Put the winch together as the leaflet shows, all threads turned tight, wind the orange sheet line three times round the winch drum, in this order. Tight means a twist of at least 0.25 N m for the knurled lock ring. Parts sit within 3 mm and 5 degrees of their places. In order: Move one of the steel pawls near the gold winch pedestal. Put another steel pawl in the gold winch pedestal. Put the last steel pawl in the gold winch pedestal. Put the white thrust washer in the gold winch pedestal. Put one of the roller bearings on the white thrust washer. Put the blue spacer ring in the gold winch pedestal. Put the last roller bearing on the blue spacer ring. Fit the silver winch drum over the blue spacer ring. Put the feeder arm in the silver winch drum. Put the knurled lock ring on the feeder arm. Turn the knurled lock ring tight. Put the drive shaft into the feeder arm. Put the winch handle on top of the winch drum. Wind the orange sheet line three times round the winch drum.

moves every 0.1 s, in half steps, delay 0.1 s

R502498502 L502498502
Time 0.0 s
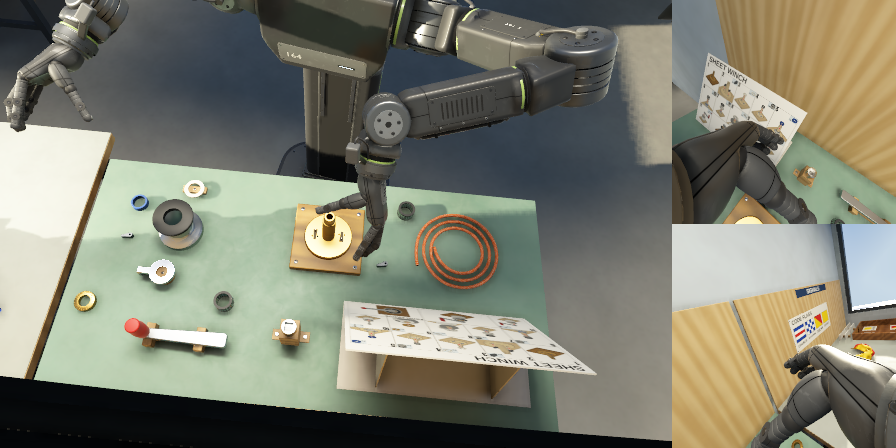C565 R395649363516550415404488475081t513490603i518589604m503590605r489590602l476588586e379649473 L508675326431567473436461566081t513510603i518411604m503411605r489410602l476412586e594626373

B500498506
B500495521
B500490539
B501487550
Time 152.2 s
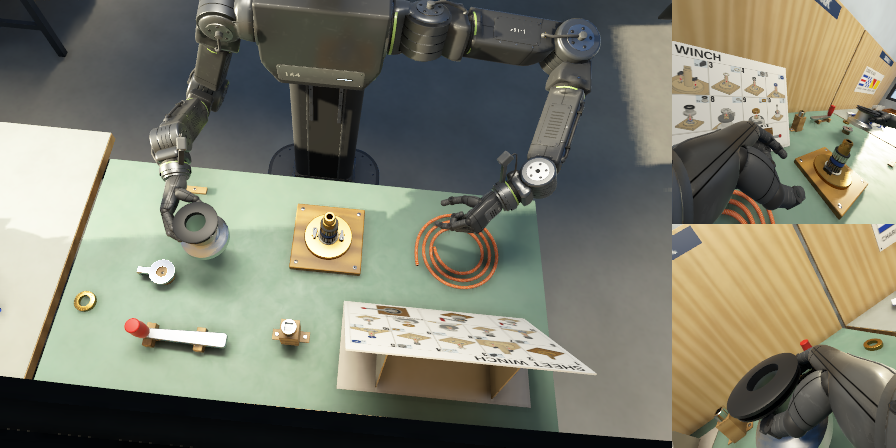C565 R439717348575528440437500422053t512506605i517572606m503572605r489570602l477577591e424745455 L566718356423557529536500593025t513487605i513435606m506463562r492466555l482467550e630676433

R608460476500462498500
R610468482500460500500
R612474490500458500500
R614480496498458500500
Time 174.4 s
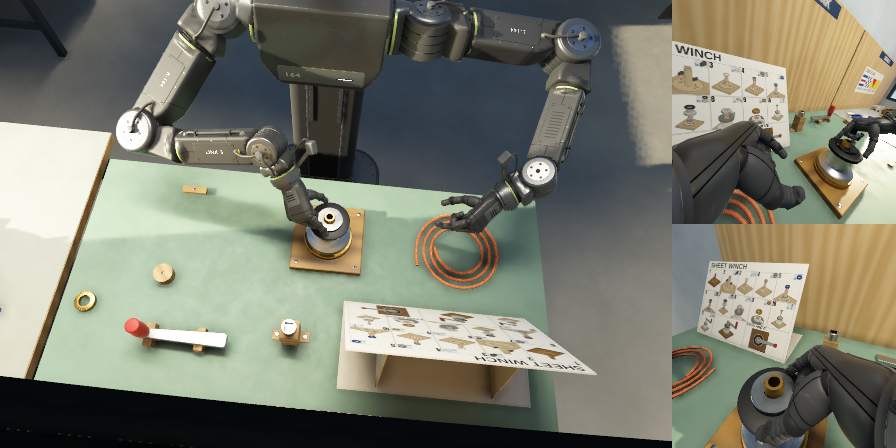C565 R502729359561579503500503400046t512499604i512578607m505536562r492534555l482533549e404712402 L566718356423557529536500593025t513487605i513435606m506463562r492466555l482467550e630676433

R478482502i500504497l500500501
R460466503i500502498e468464507
R442456501500500502500e452454515
R420462494500500504500e437448531
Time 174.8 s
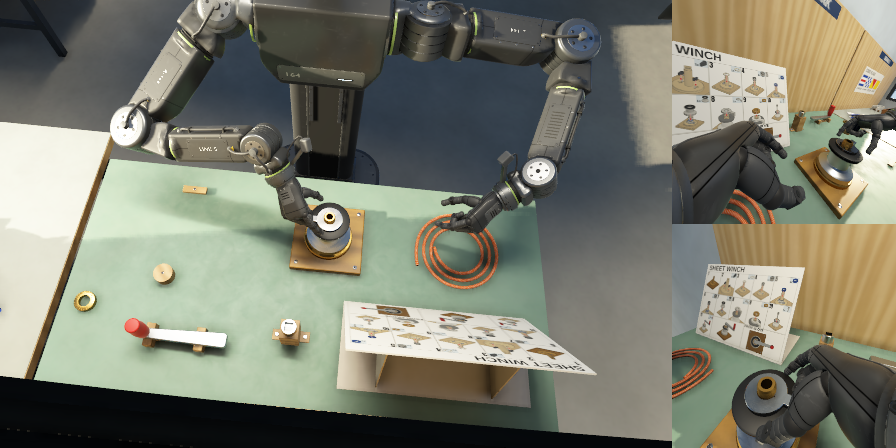C565 R497724359561580503500503400047t512499604i513580605m505536562r492534555l482533550e400708403 L566718356423557529536500593025t513487605i513435606m506463562r492466555l482467550e630676433

R400478484500500508500
R381496474500502512500
R373508470500502516500
R369516466500502518500
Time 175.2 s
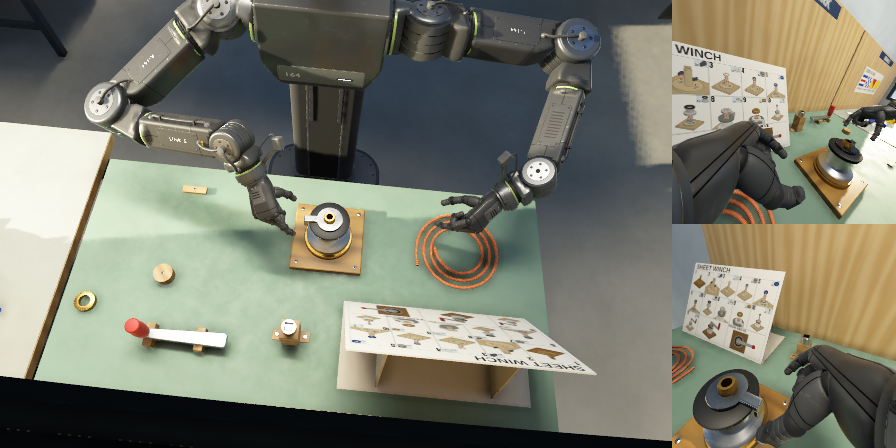C565 R479723355556583502499503400047t512499604i513580605m505536562r492534555l482533550e388699412 L566718356423557529536500593025t513487605i513435606m506463562r492466555l482467550e630676433

R367518466500502518500
R365518465500504518500
R365518467500504518500
R367520466500504518500
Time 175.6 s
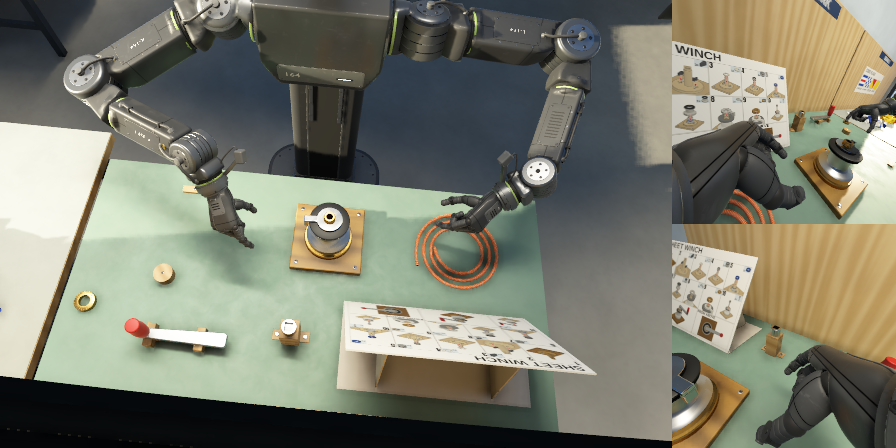C565 R458726349547588502497504400047t512499604i513580605m505536562r492534555l482533550e380692422 L566718356423557529536500593025t513487605i513435606m506463562r492466555l482467550e630676433

R367520466500502518500
R367520466498502518500
R367520466498502520500e485472528
R367520466498504520500
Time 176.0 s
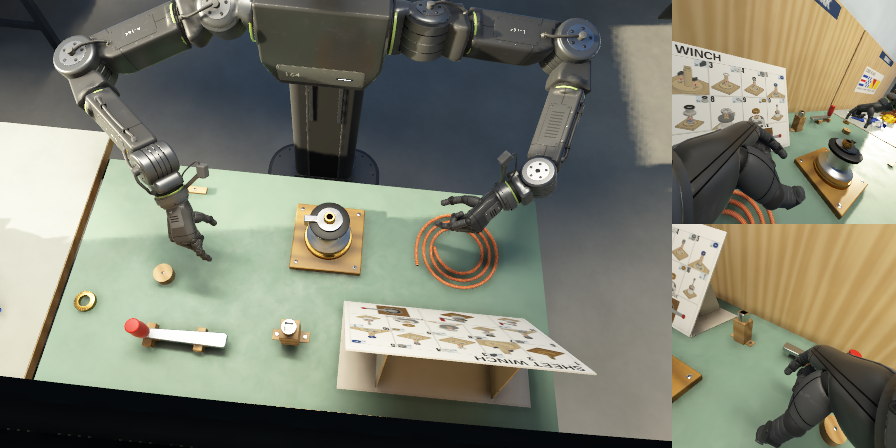C565 R436730344538592501496503400047t512499604i513580605m505536562r492534555l482533550e377688429 L566718356423557529536500593025t513487605i513435606m506463562r492466555l482467550e630676433

R367518466500504520500
R367518466500504518500
R367520466500502518500
R369520466498502518500
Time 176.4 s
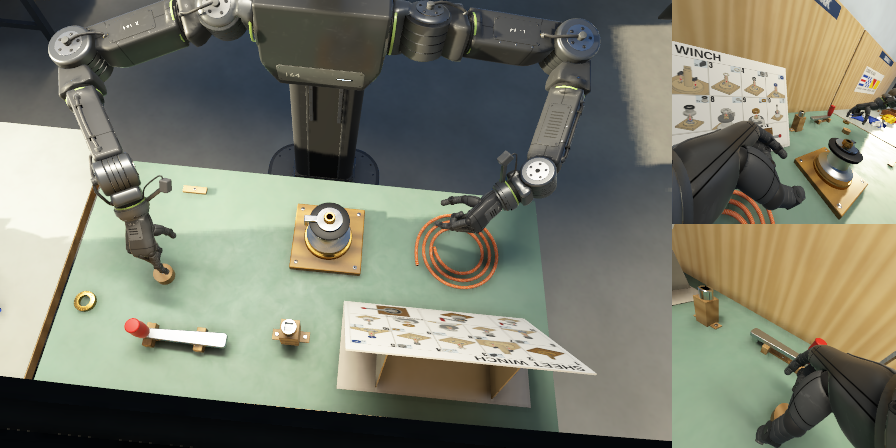C565 R413733338529596501494503400047t512499604i513580605m505536562r492534555l482533550e376686431 L565718356423557529536500593025t513487605i513435606m506463562r492466555l482467550e630676433

R369520466498502520500
R369520466498504520500
R369520464498504520500
R369520464498504520500
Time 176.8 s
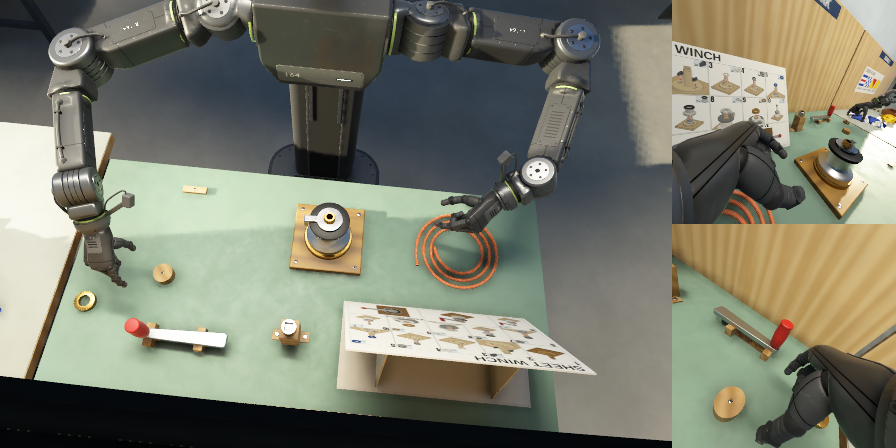C565 R391736332519598500493502400047t512499604i513580605m505536562r492534555l482533550e377687429 L565718356423557529536500593025t513487605i513435606m506463562r492466555l482467550e630676433

R369522464500504520500
R369522466500504520500
R373522466498502520500
R383528466498502518500
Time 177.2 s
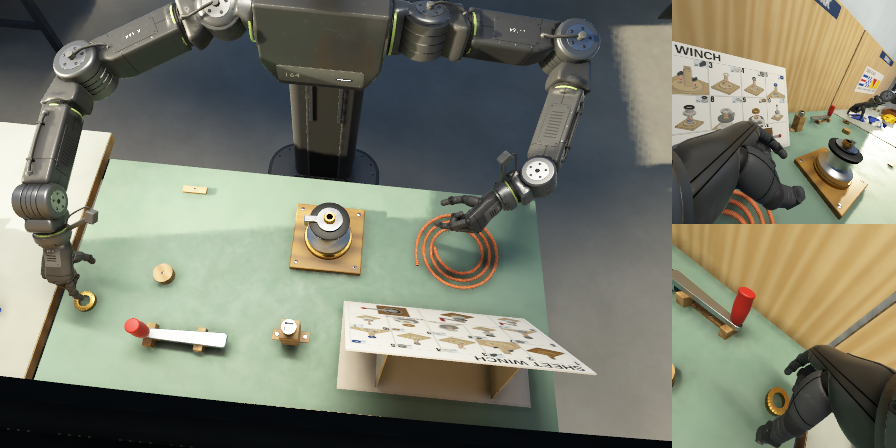C565 R369740326509600500491501400047t512499604i513580605m505536562r492534555l482533550e380689422 L565718356423557529536500593025t513487605i513435606m506463562r492466555l482467550e630676433

R401538468498502518500
R442542475
R480540486
R504528494500502506500
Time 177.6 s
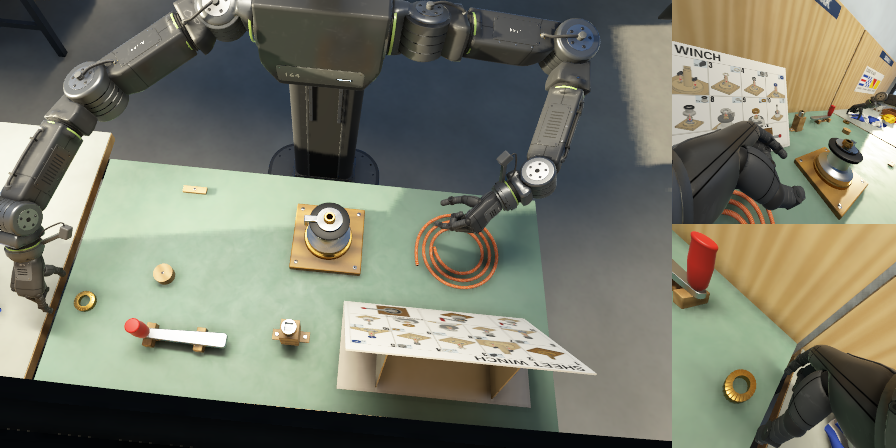C565 R357747321502600500490500400047t512499604i513580605m505536562r492534555l482533550e385692412 L565718356423557529536500593025t513487605i513435606m506463562r492466555l482467550e630676433

R510518498e504502494
hold
hold
R502500502
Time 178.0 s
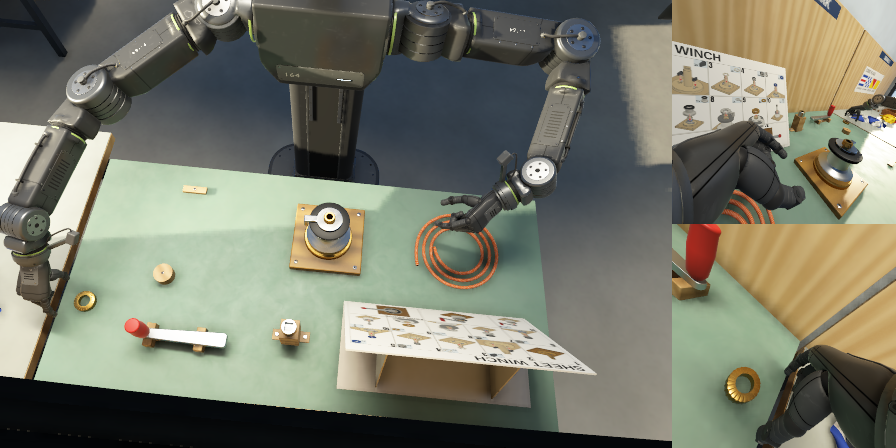C565 R358749321500600500490500401047t512499604i513580605m505536562r492534555l482533550e386693412 L565718356423557529536500593025t513487605i513435606m506463562r492466555l482467550e630676433

hold
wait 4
R502498502
R504498502
hold
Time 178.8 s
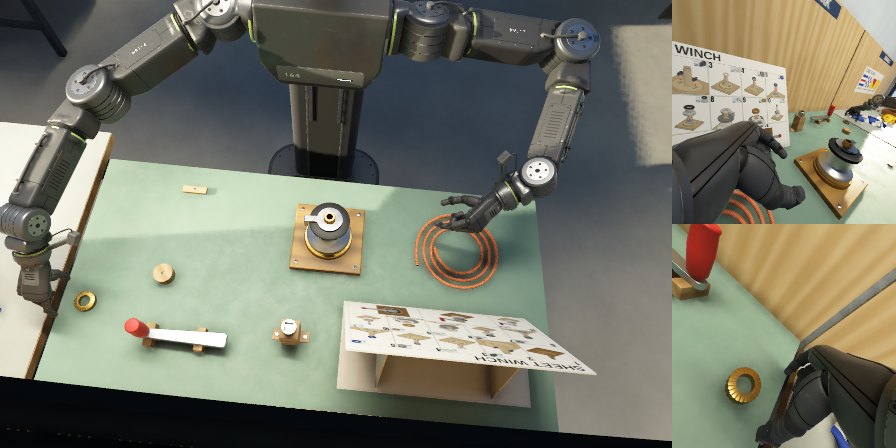C565 R358749321500600500490500401047t512499604i513580605m505536562r492534555l482533550e385693412 L565718356423557529536500593025t513487605i513435606m506463562r492466555l482467550e630676433

hold
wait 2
Rt500499500i501502500m500500503
Rt500496500i503505500m499504519
Rt500493499i505507500m499524537
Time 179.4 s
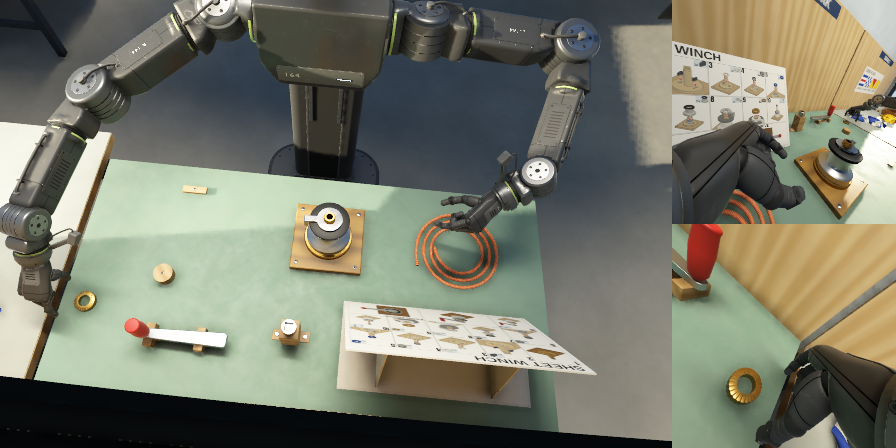C565 R358749321500600500490500401048t512498604i513581605m505536564r492534555l482533550e385693412 L565718356423557529536500593025t513487605i513435606m506463562r492466555l482467550e630676433

Rt500492499i505505500m500544537
Ri505504499m501545523
Rm501532507
Rm501516501
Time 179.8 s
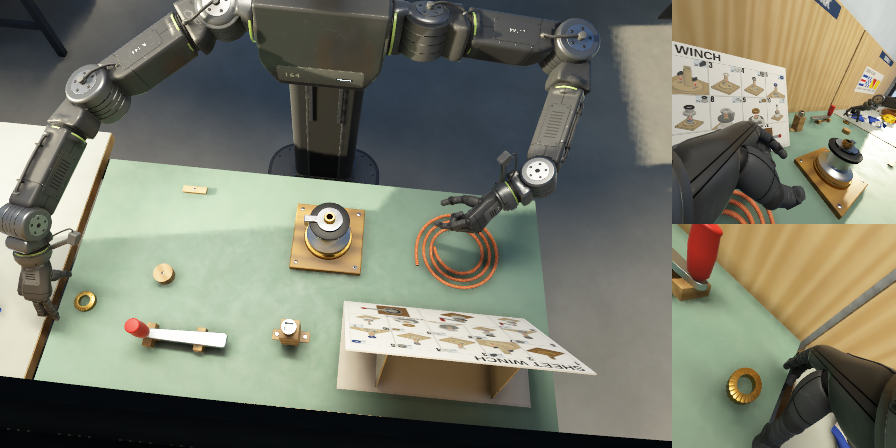C565 R358749321500600500490500401081t512490603i519588605m505579605r492534555l482533550e385693412 L565718356423557529536500593025t513487605i513435606m506463562r492466555l482467550e630676433

Rm500507500
hold
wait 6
R502500502t500503501i500499501m500499500
R512510502t500509501i500491501m500494499
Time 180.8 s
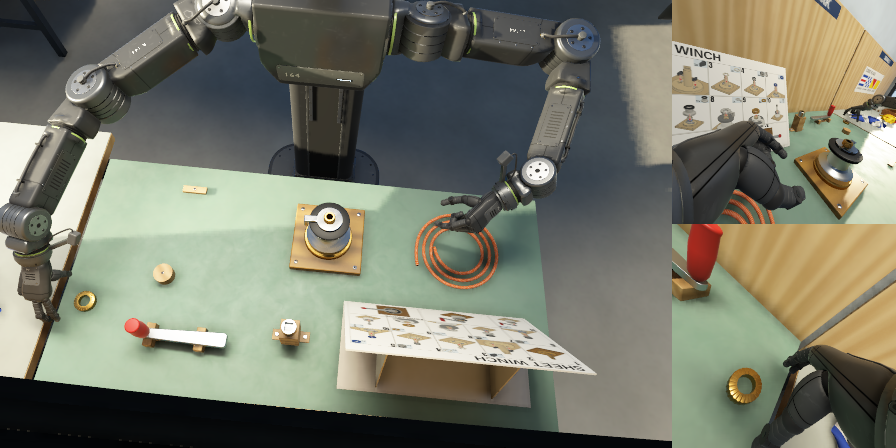C565 R358749321500600500490500401081t512490603i520589604m505590606r492534555l482533550e385693412 L565718356423557529536500593025t513487605i513435606m506463562r492466555l482467550e630676433

R526522500i500490501m500488499
R538532499i500488501m500488500
R544538499t501505500i500495500m500494500
R540532499t500505500i500496500m500496500
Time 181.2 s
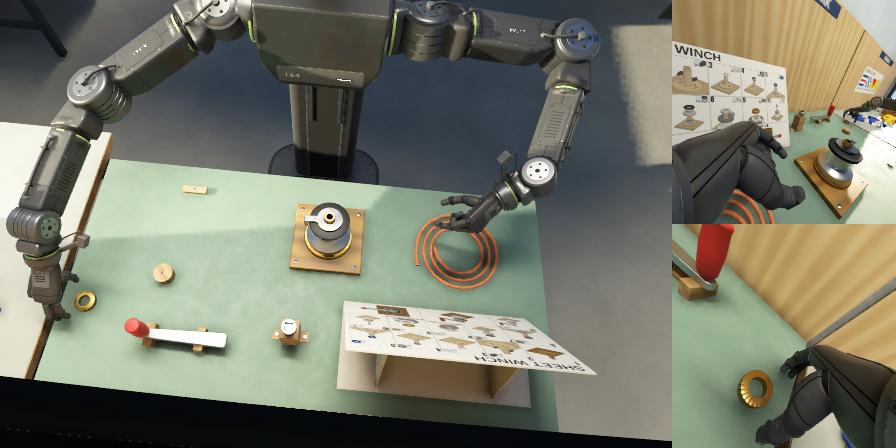C565 R363754320500600500490500401065t512499604i520577606m505577605r492534555l482533550e386694413 L565718356423557529536500593025t513487605i513435606m506463562r492466555l482467550e630676433

R532526499t500506501
R520516500t500503500
Rt500501500
hold
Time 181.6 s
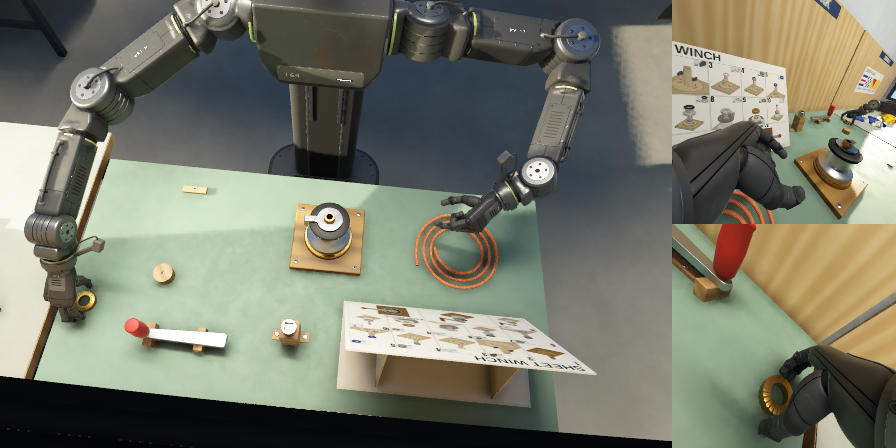C565 R367757320500600500490500401058t513504605i520575605m505575605r492534555l482533550e386696413 L565718356423557529536500593025t513487605i513435606m506463562r492466555l482467550e630676433

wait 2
Rt500505500i500494500m500494501
Rt500511500i500489500m500489501
Rt500511500i500488500m500488500
Rt500511500i500489500m500488500
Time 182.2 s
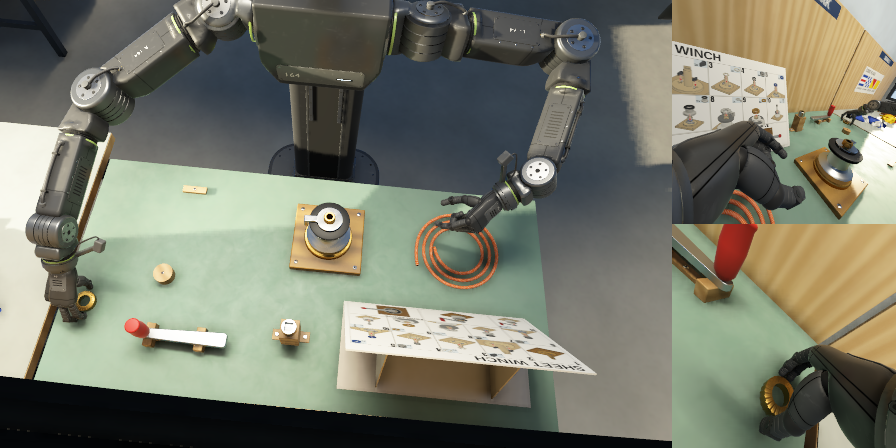C565 R367757320500600500490500401046t513510605i520567605m505570606r492534555l482533550e386696413 L566718356423557529536500593025t513487605i513435606m506463562r492466555l482467550e630676433

Rt500498500i500499500m500495500
Rt500504499i499498499m500499499
Rt501514498i499494499m500495498r500501498l500500498
Rt502523495i499490498m500492497r500500497
Rt502523495i499489498m500491498l501500498
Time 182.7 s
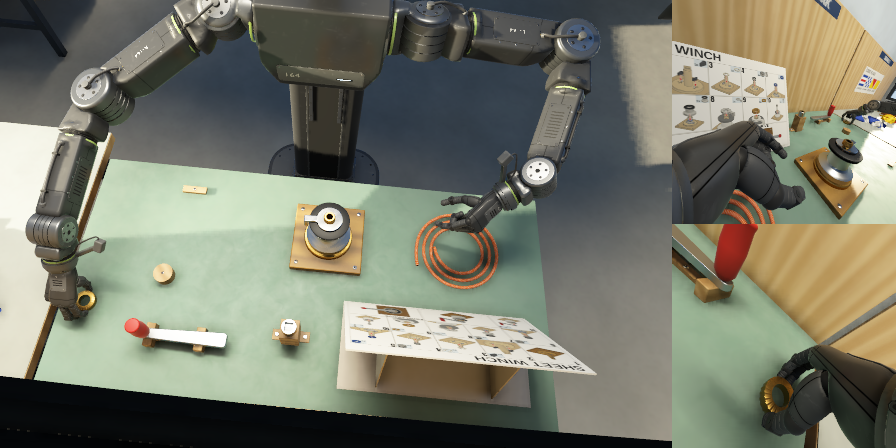C565 R367757320500600500490500401040t512512604i520564605m505565605r492534554l482533549e386696413 L566718356423557529536500593025t513487605i513435606m506463562r492466555l482467550e630676433

Rt502523495i499487498m500489498r500500498l501501498
Rr500500498
Rr500500498l500500498
Rm500489497r500500498l500500498
hold
R500494502r500500498l500500498
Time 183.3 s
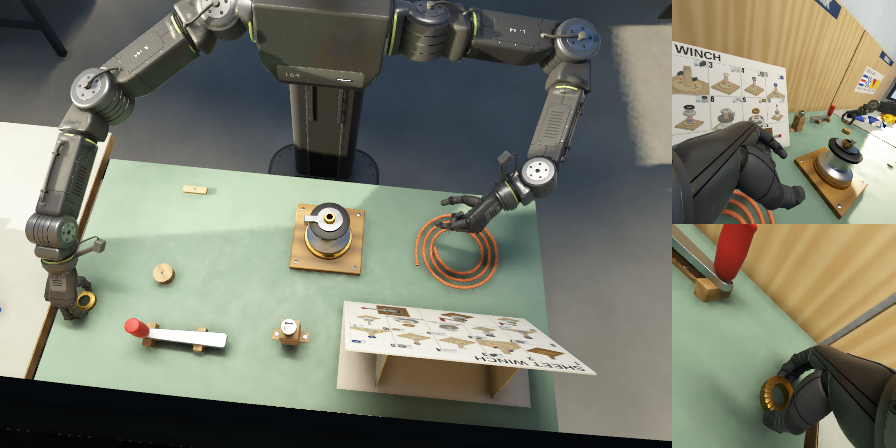C565 R367757320500600500490500401038t513513604i521564605m505564605r492534550l482533545e386696413 L565718356423557529536500593025t513487605i513435606m506463562r492466555l482467550e630676433

R500482502
R508460504500496500500
R520434508500490500500r499501499l500501499
R542412513500480500500
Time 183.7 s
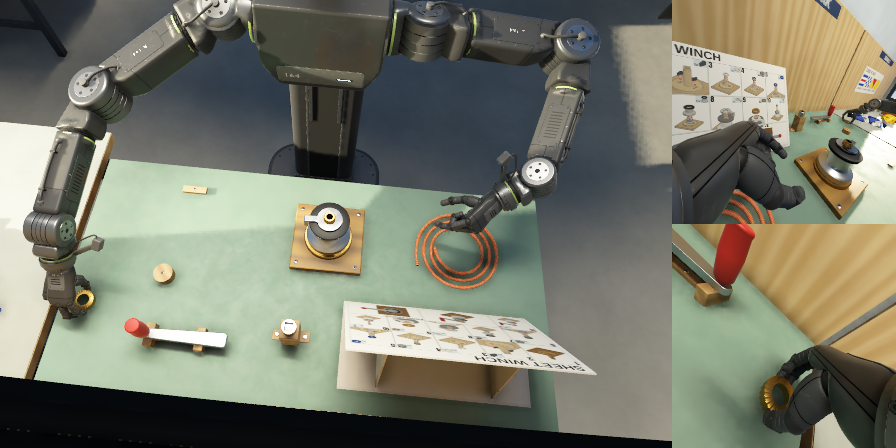C565 R368752320500600500492500400038t513513604i521564605m505564605r492534548l482534544e384694415 L565718356423557529536500593025t513487605i513435606m506463562r492466555l482467550e630676433

R562400521500468500500
R578392525500460498500
R587388526500456498500t502523495r500501499l500501499e478458526
R589386526500454498500
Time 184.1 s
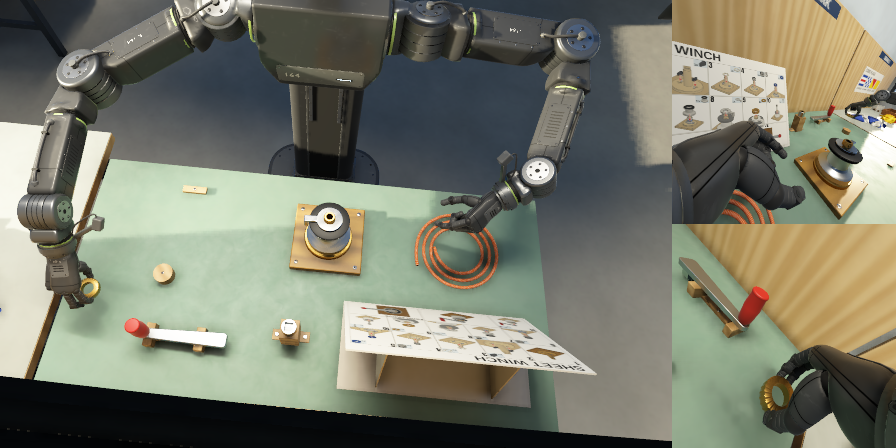C565 R379736323500600500511500401038t513513604i521564605m505564605r491535548l482535543e380688420 L565718356423557529536500593025t513487605i513435606m506463562r492466555l482467550e630676433

R591388526500454498500
R591392526500452498500
R593400528500452500500
R595412528500450500500
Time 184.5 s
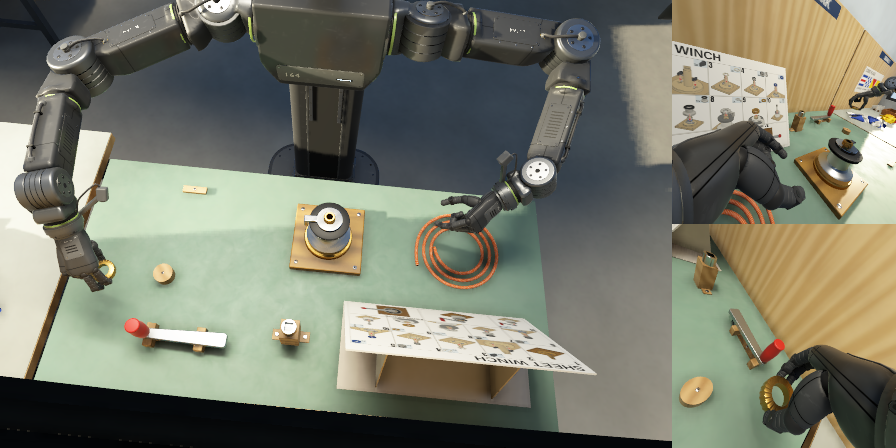C565 R394719327500600499536500407038t513513604i521564605m505564605r492535547l482535543e378683422 L565718356423557529536500593025t513487605i513435606m506463562r492466555l482467550e630676433

R597426530500450498500
R597440528502450498500
R597452528502450498500
R597464528500450498500
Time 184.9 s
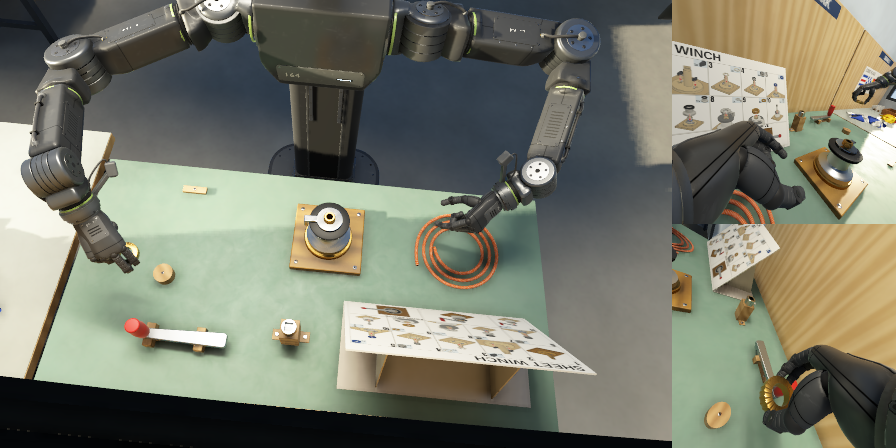C565 R410708332500600500560500420038t513513604i521564605m505564605r492535547l482535543e379681420 L565718356423557529536500593025t513487605i513435606m506463562r492466555l482467550e630676433

R599474528500450498500e513494470
R599484530500450498500e513488470
R599490530500448500500e515482466
R599494530500448500500e515482468
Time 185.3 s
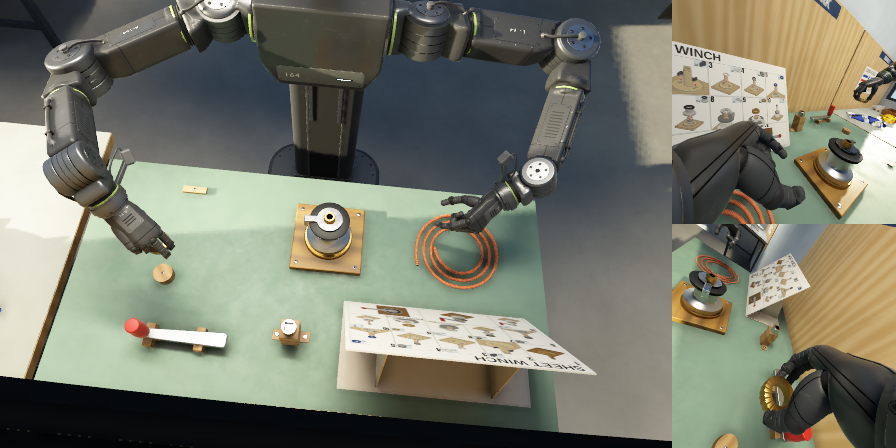C565 R426705336500600500580500440038t513513604i521564605m505564605r492535547l482535543e381680415 L565718356423557529536500593025t513487605i513435606m506463562r492466555l482467550e630676433

R599496528500448498500e519484462
R599496528500450498500e523482458
R599496528500450498500e527480453
R599498530500450500500e529476453
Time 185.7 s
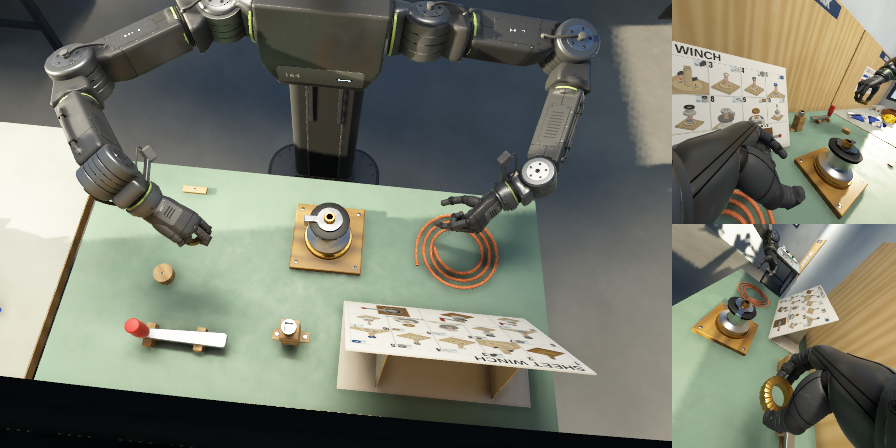C565 R442705340500600500594500465038t513513604i521564605m505564605r492535547l482535543e384677409 L566718356423557529536500593025t513487605i513435606m506463562r492466555l482467550e630676433

R599500530500450500500e533480451
R597502530500450500500e537478447
R597504528500450498500e541482447
R597506528500450498500e547478447 Le500498496
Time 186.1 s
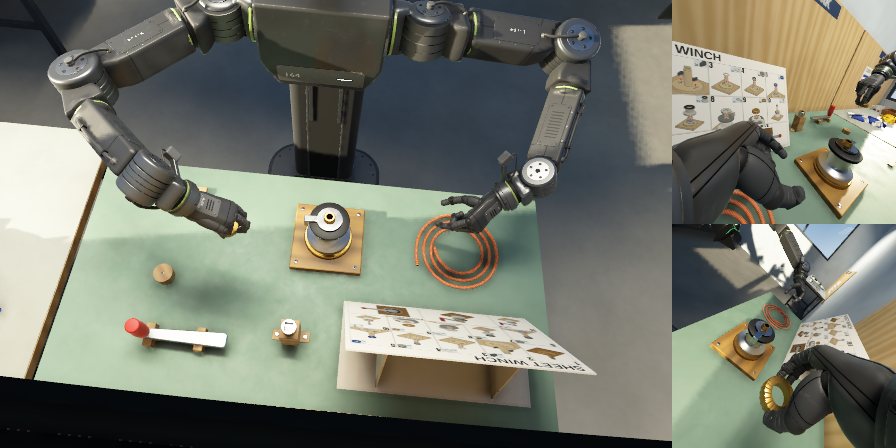C565 R458706345500600500600500493038t513513604i521564605m505564605r492535547l482535543e390673401 L566718356423557529536500593025t513487605i513435606m506463562r492466555l482467550e630676433

R597508528500450498500e551482445
R597512530500452500500e557478445 Le498502496
R595514530500452500500e565480443
R595518530500452500500e569478445
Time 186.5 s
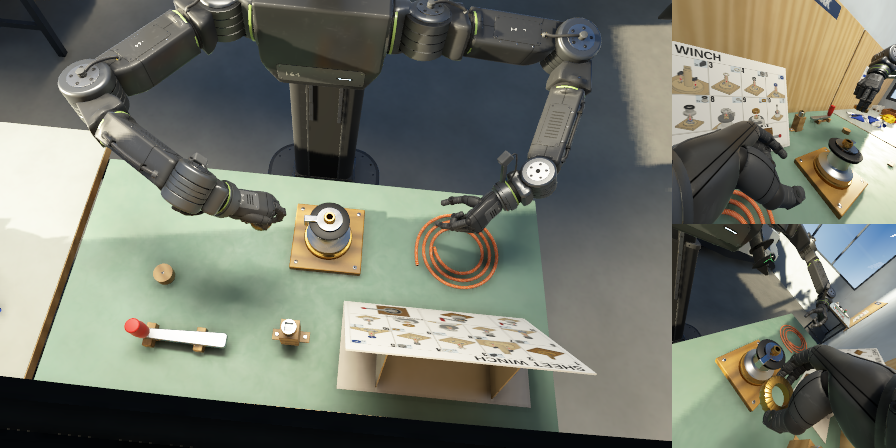C565 R474708349500600500598500521038t513513604i521564605m505564605r492535547l482535543e399670392 L566718356423557529536500593025t513487605i513435606m506463562r492466555l482467550e630676433

R595520530500450498500e573486447
R595522530500450498500e581488446
R595526530500450498500e587492448
R595528528500452500500e595496450
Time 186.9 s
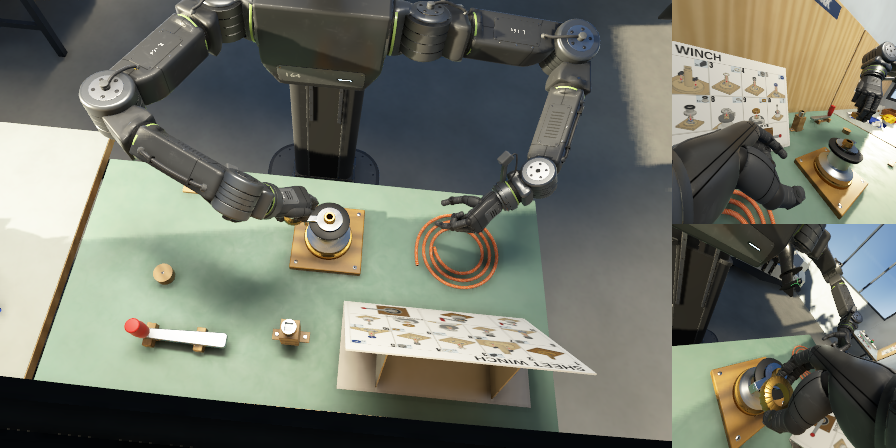C565 R490712354500600500588500548038t513513604i521564605m505564605r492535547l482535543e411667383 L566718356423557529536500593025t513487605i513435606m506463562r492466555l482467550e630676433

R593532528500452500500e599492456
R576536525500460500500e585498466
R550538517498474498500e558504479
R526534512498486498500
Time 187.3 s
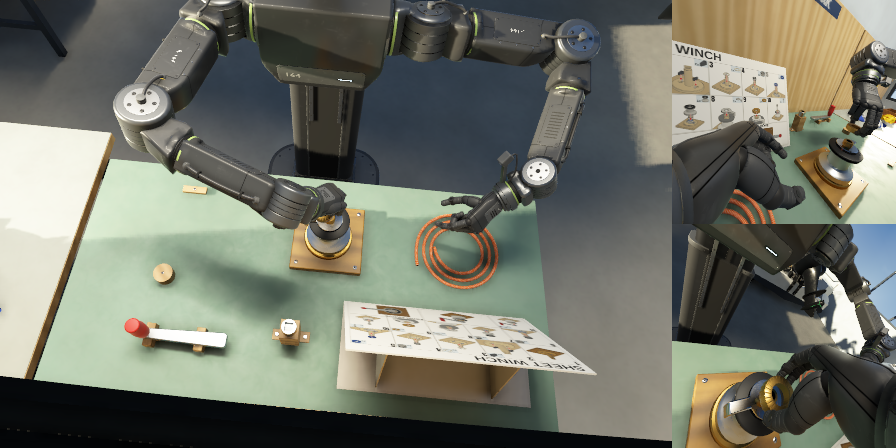C565 R504718357500600500574500567038t513513604i521564605m505564605r492535547l482535543e425667377 L566718356423557529536500593025t513487605i513435606m506463562r492466555l482467550e630676433

R510524506
R502514504
hold
hold
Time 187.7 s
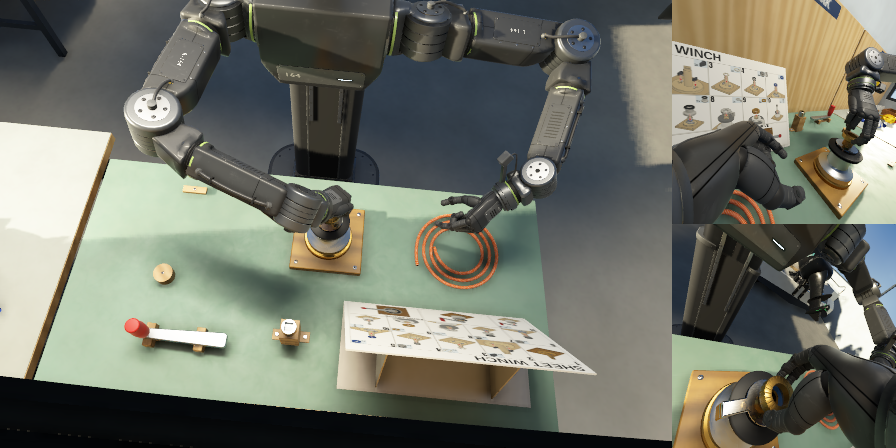C565 R505721358500600500572500569038t513513604i521564605m505564605r492535547l482535543e427668377 L566718356423557529536500593025t513487605i513435606m506463562r492466555l482467550e630676433

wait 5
R496498502
hold
hold
Rt503523495i498487497r500501500
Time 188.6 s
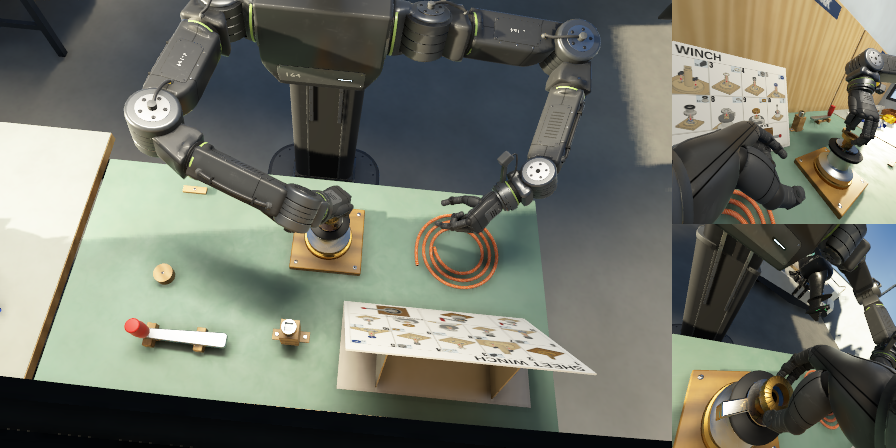C565 R505721358500600500572500569038t513513604i521564605m505564605r492535547l482535543e427668377 L566718356423557529536500593025t513487605i513435606m506463562r492466555l482467550e630676433

hold
hold
R498504504
R498508504502500502500
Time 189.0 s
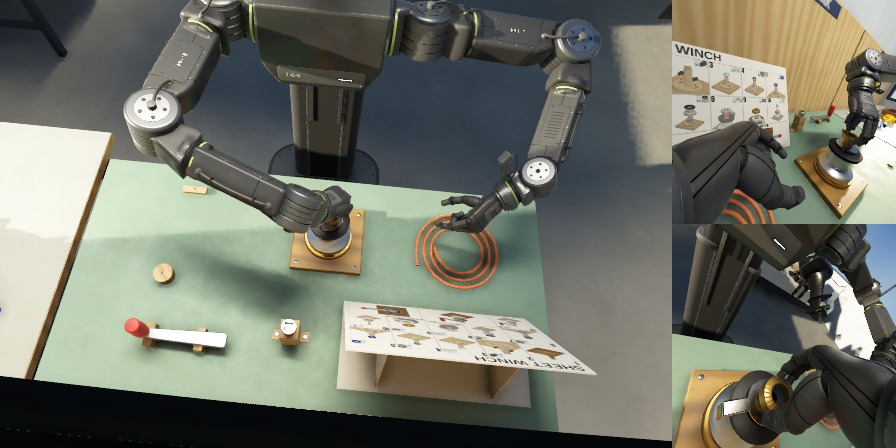C565 R505721358500600500572500569038t513513604i520564605m505564605r492536547l482535543e427668377 L566718356423557529536500593025t513487605i513435606m506463562r492466555l482467550e630676433

R498512504
R500514502
R500514502
R498514502
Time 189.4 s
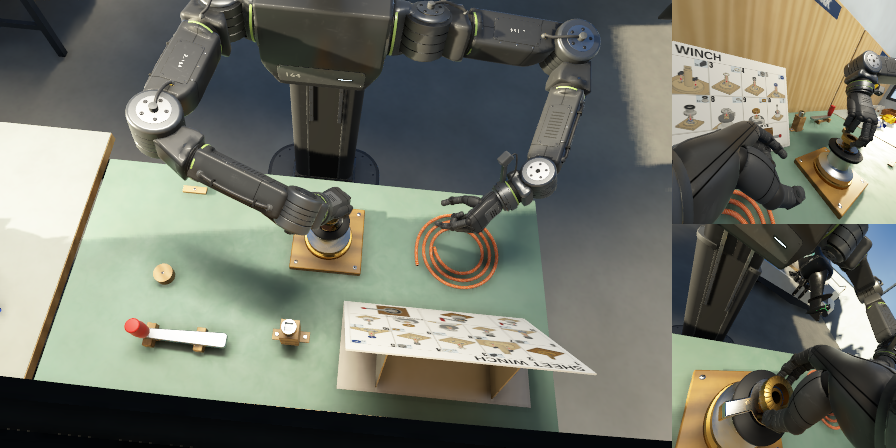C565 R505723358500600501572500569038t514513604i520564605m505564605r492536547l482535543e428670377 L566718356423557529536500593025t513487605i513435606m506463562r492466555l482467550e630676433

hold
Rt501523495
hold
R498500504
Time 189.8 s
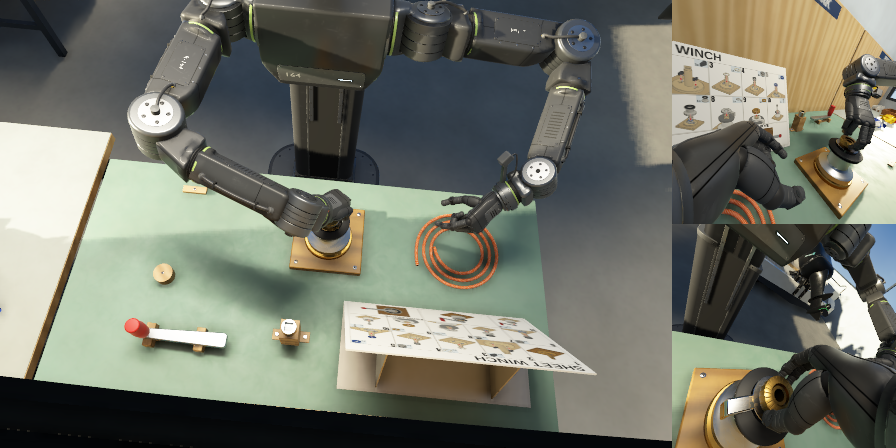C565 R505725358500600501572500569038t513513604i520564605m505564605r492536547l482535543e427671377 L566718356423557529536500593025t513487605i513435606m506463562r492466555l482467550e630676433

hold
hold
R498498502500522500500
R498498502498548500500e468484511
